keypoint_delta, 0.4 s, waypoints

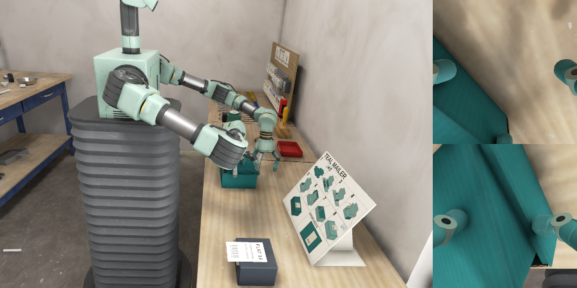R 116 624 1116, 9 90 42, -82 31 -48, 73, tips 0 -47 146, 32 18 145, -41 27 147. L 259 658 1185, 0 99 -14, 100 0 3, 100, tips 0 58 146, 50 -29 147, -50 -29 146. Base. Camera 721, 3 42 91, 100 -6 0

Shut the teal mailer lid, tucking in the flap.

R496510500451519492466484503t500506500i503502501m501494500 L499501500505499500496499499i500499500m499500500 B501499500
